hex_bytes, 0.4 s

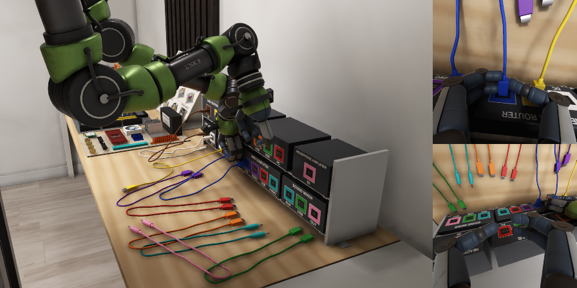R 93 332 875, 9 95 31, -45 -23 86, 19, tips 0 -18 129, 12 18 131, -12 18 131. L 41 479 1117, 8 100 -2, -41 5 91, 6, tips 0 11 127, 12 -11 129, -12 -14 129. Base. Camera 1305, 0 36 93, 100 0 0

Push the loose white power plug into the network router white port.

7E4800817800800800D8F8008008008008008008008008009077FC844800800800FFF80089E89980077485E80077385F8108027FF
